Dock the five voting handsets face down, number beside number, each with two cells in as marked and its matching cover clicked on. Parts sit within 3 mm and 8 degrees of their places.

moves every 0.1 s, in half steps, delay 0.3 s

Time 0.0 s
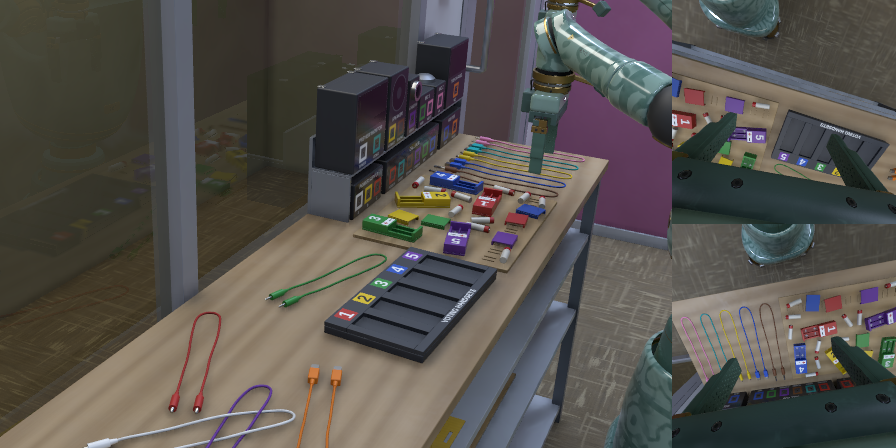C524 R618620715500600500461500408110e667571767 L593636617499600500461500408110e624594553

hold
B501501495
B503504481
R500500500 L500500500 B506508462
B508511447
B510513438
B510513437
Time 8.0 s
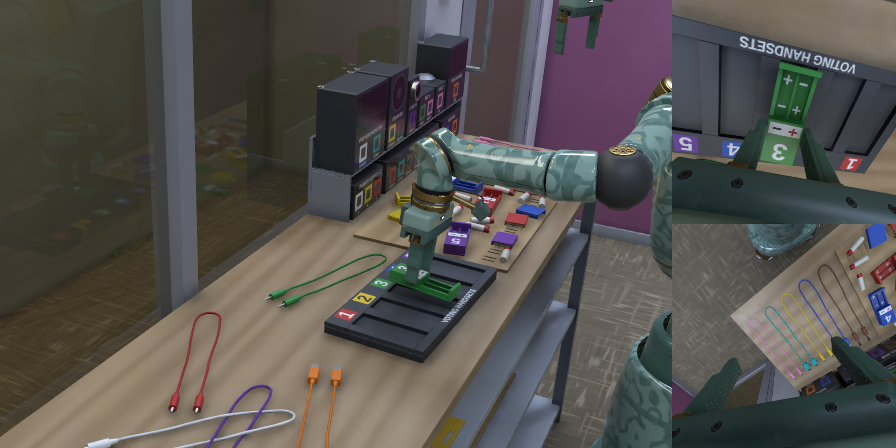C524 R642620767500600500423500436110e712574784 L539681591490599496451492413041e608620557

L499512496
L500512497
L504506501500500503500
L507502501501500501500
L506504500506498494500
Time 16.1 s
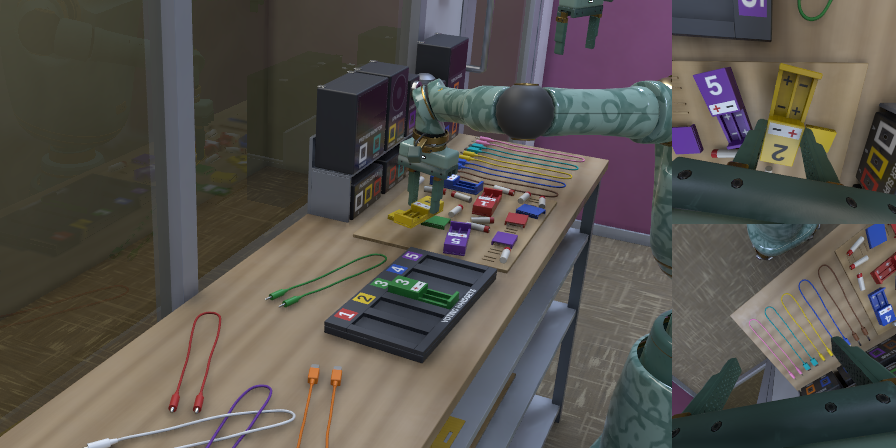C524 R642620767500600499423500436110e712574784 L546677651497600505411496546041e580608588

L476498371501426501500
L476498371501426501500
L475498370500424503500
L475500370500424503500
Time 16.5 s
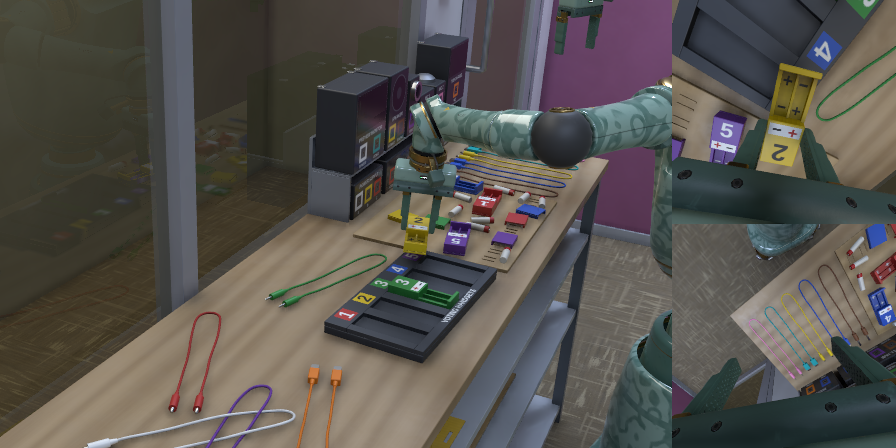C524 R642620767500600499423500436110e712574784 L541677625494600505400494493041e592612571

L475500370500426503500e545522466
L476500371499426504500e538522473
L478502378497428503500e530520482
L481508387497434503500e518508487
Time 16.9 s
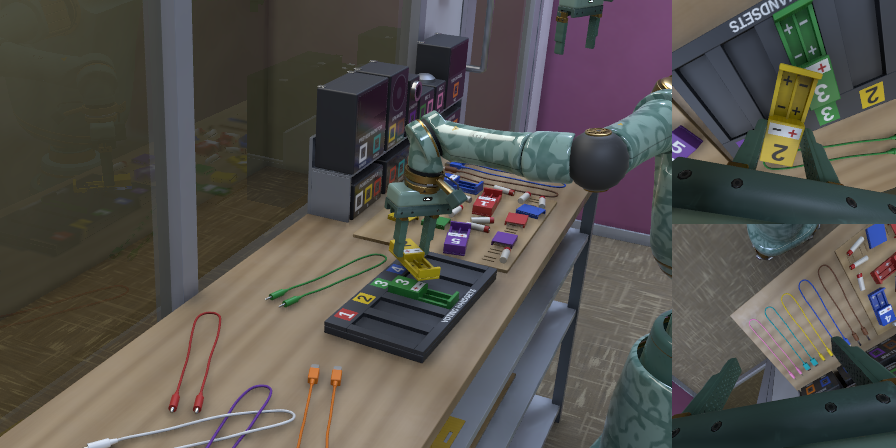C524 R642620767500600500423500436110e712574784 L536678601491600502415494448041e602617561

L485516414497452503500
L489520446497470503500
L494512477499486501500
hold
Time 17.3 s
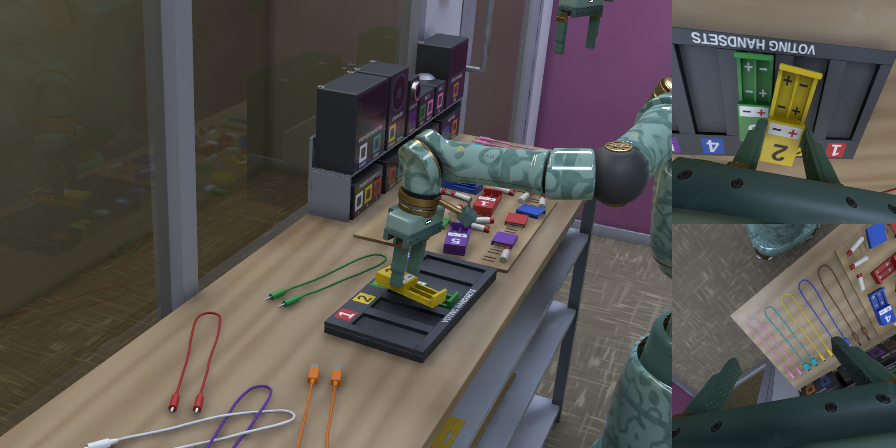C524 R642620767500600500423500436110e712574784 L532680578490599497447492416041e607619558

L500498500
hold
hold
L500502503
L500504503
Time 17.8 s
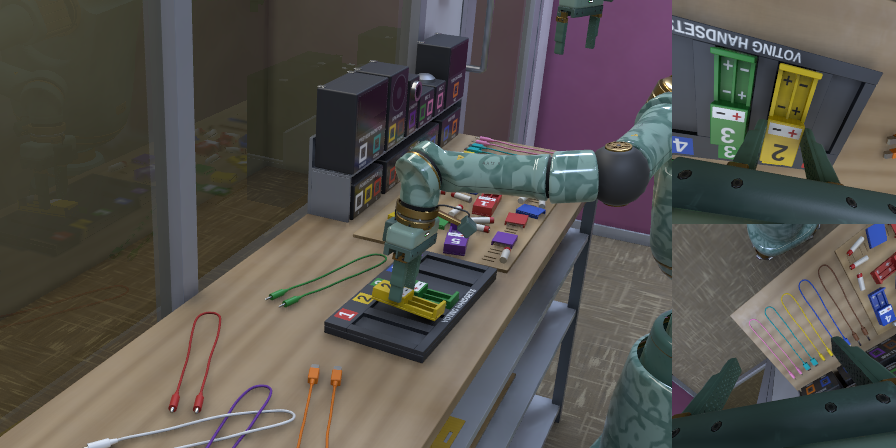C524 R642620767500600500423500436110e712574784 L531681575490599496452491413041e607619558

L499506501
L500506500
L504504501
L507502501
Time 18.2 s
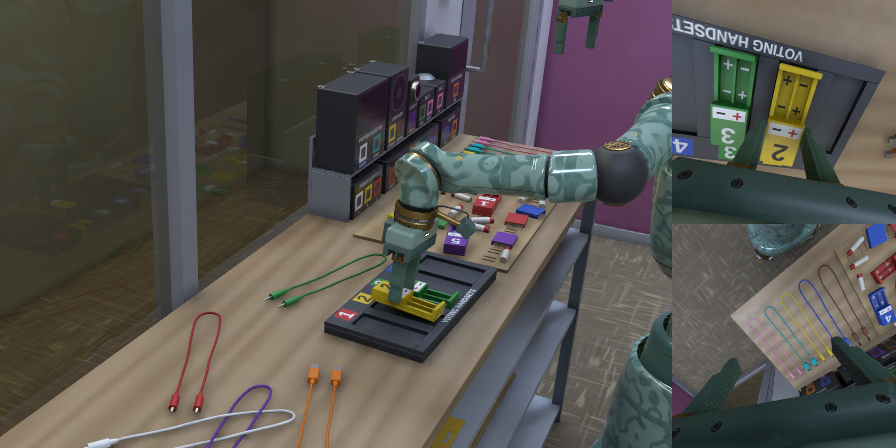C524 R642620767500600500423500436110e712574784 L531683576490599496452491413041e606619558

L506504500506498494500
L503508500511498489500
L499512501509500486500
L499512501503500486500
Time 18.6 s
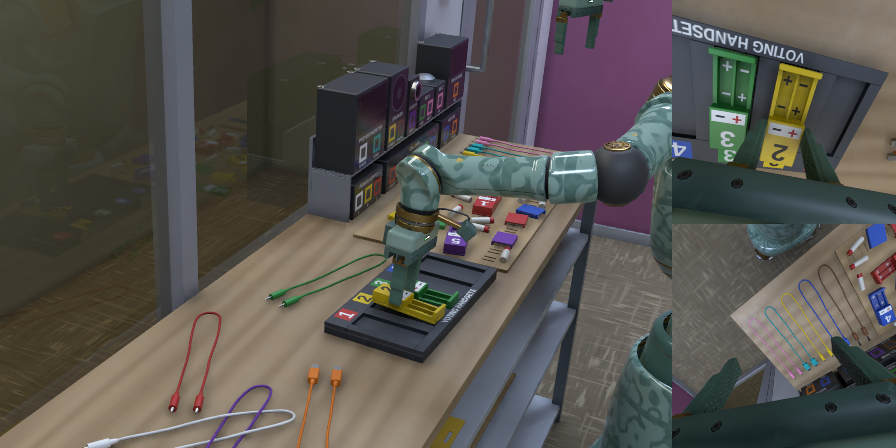C524 R642620767500600500423500436110e712574784 L531683575491600497452493413041e606619558

L499508501
L499506501
hold
hold
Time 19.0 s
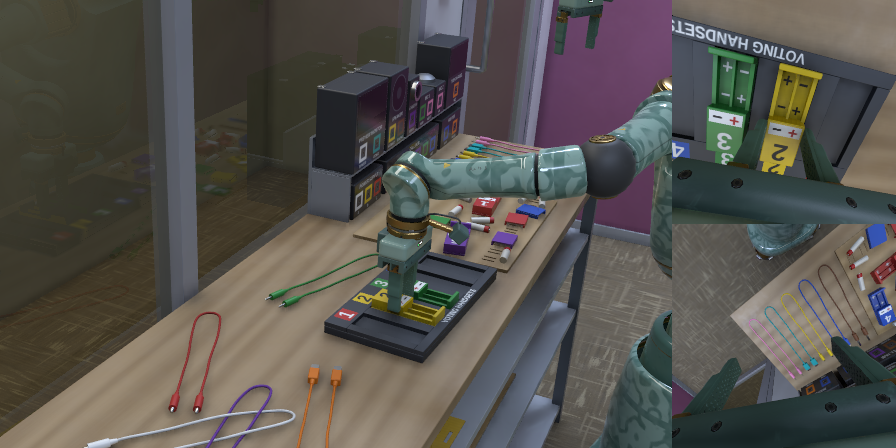C524 R642620767500600500423500436110e712574784 L531686575500600500452500412041e601617562

hold
hold
L501500501500500500512
hold
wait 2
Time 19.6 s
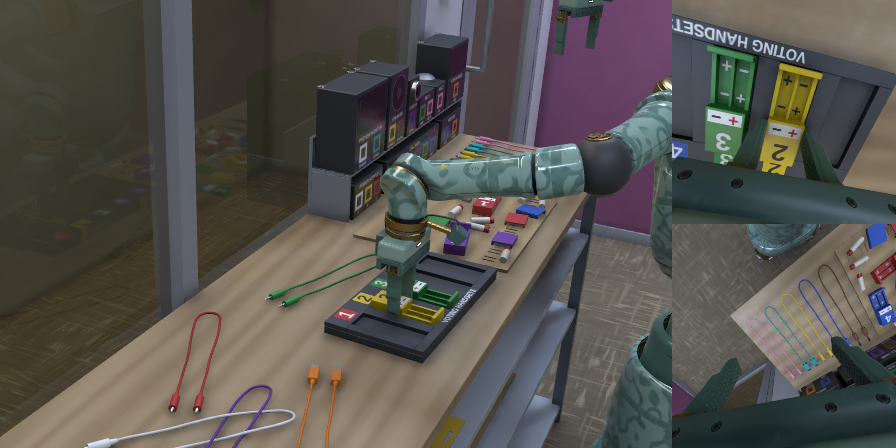C524 R642620767500600500423500436110e712574784 L531686576499600500452500412043e601617562

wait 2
L500480500
L501464501
L506466517
L510482538
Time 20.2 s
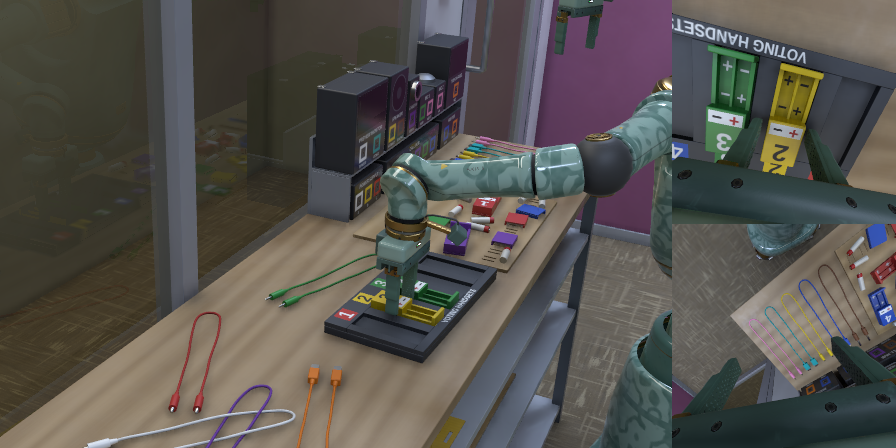C524 R642620767500600500423500436110e712574784 L531685576500600500452500412053e601617562

L518492572
L525496602
L532498620
L535500629
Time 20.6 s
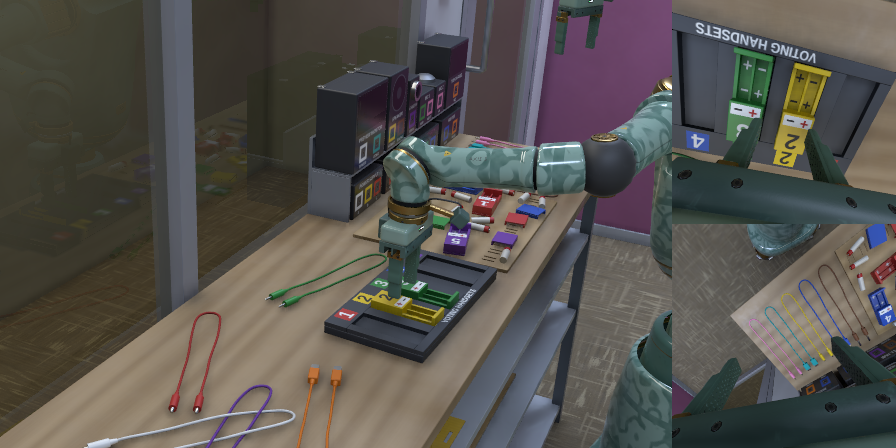C524 R642620767500600500423500436110e712574784 L533681584499600500452500412053e602617561

L534500630
L534500630501502499500
L535498632
L535498632e448476558
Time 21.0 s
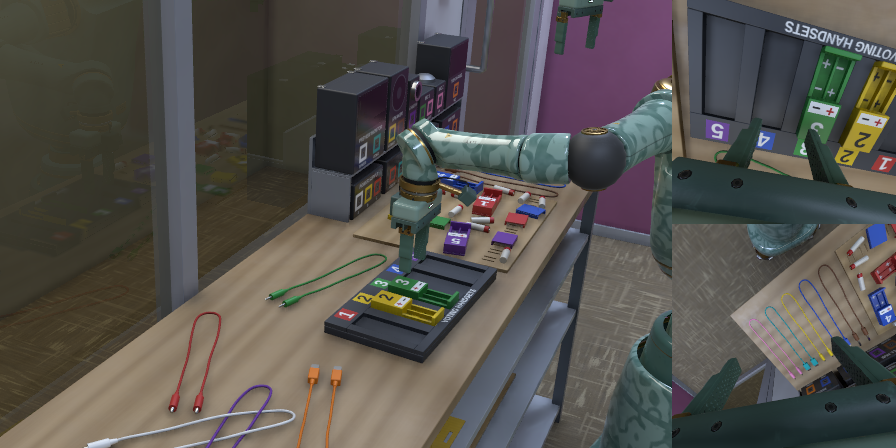C524 R642620767500600500423500436110e712574784 L540680609499600499452499412053e597615565

L534498630e443472571
L534498630e446470576
L532500629e447478586
L531498630e452476596
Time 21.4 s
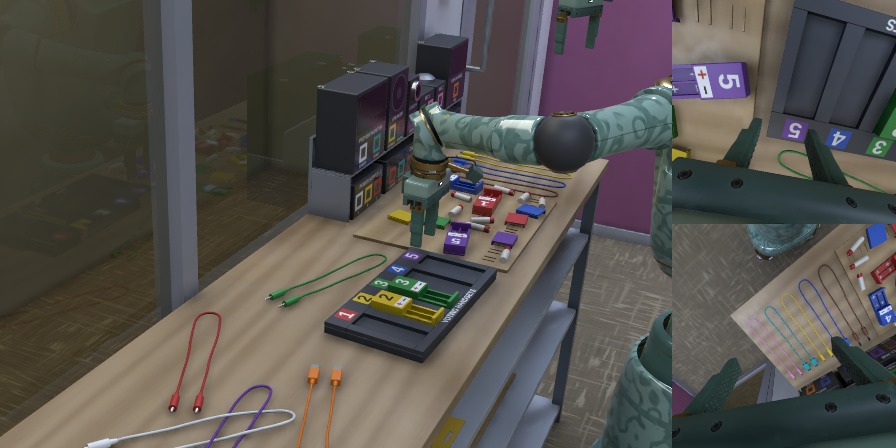C524 R642620767500600500423500436110e712574784 L548680639499600499451499413053e587610577

L534498627
L535498629
L534500630501502499500
L532500632
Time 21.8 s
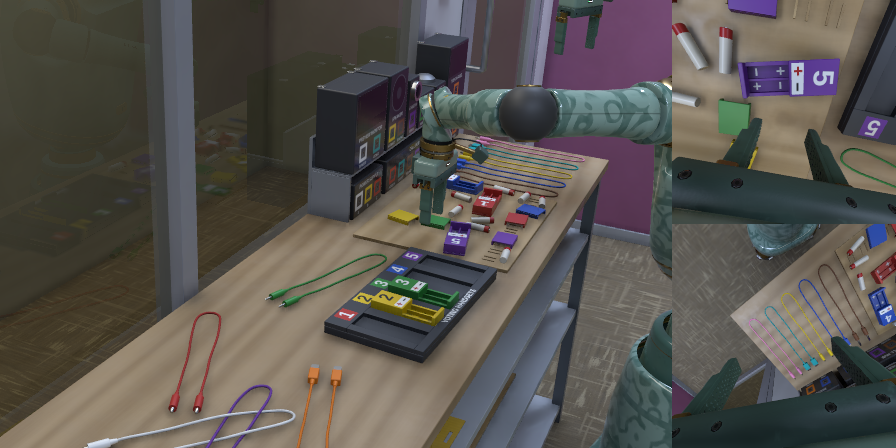C524 R642619767500600500423500436110e712574784 L554680663499600499451499413053e577606597

L532500632
L532498629
L532498629
L531498630
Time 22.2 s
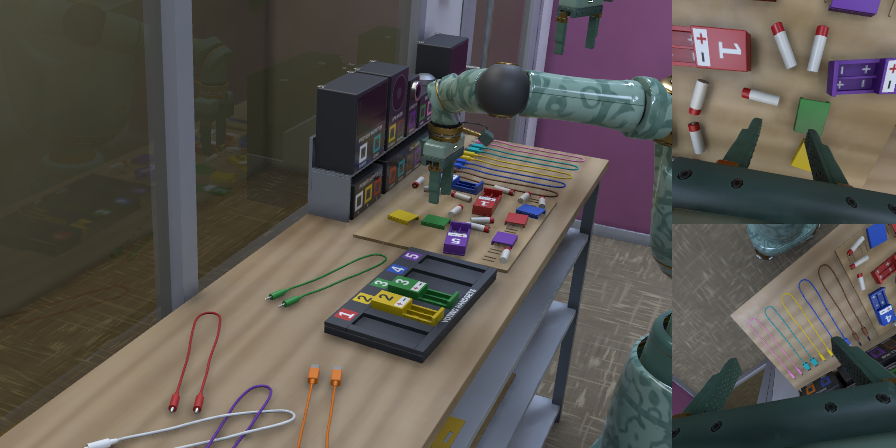C524 R642620767500600500423500436110e711574784 L562681693500600499450499413053e572604621

L529500626501502501500e529504623
L527502615e535510609
L520508585
L513514552
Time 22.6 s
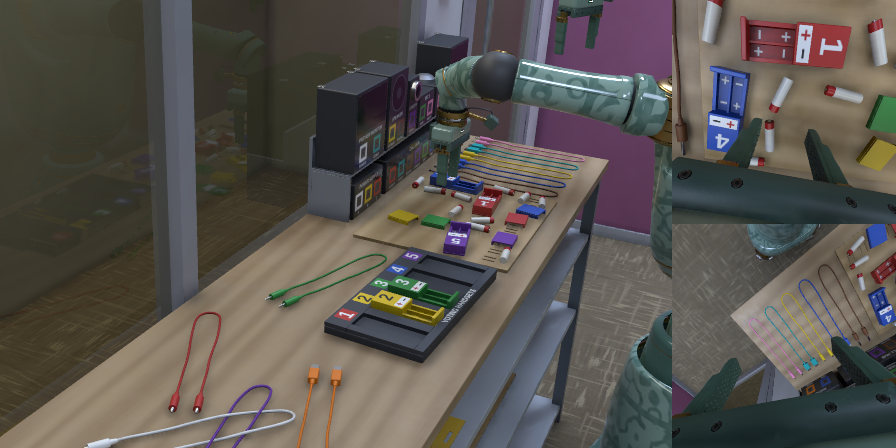C524 R642620767500600500423500436110e712574784 L569681719500600499450499413053e576605647

L504510524
hold
hold
hold
